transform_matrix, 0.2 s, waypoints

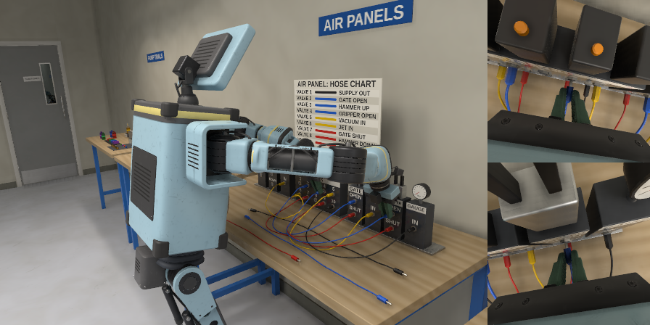R 576 -382 959, 36 0 -93, 2 -100 0, 12. L 574 -44 960, 38 -2 -93, 1 -100 3, 12. Base. Camera -470 -1133 1471, 51 82 -24, 84 -54 -5
right matrix: 0.933 0.015 0.360 0.576 0.015 -1.000 0.004 -0.382 0.360 0.001 -0.933 0.959; gripper: 0.012
left matrix: 0.926 0.009 0.378 0.574 0.019 -1.000 -0.023 -0.044 0.378 0.028 -0.926 0.960; gripper: 0.012
base: 0.000 0.000 0.000

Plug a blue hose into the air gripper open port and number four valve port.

right matrix: 0.932 0.015 0.363 0.578 0.015 -1.000 0.004 -0.383 0.363 0.002 -0.932 0.959; gripper: 0.000
left matrix: 0.925 0.010 0.381 0.577 0.020 -1.000 -0.023 -0.044 0.381 0.029 -0.924 0.960; gripper: 0.000
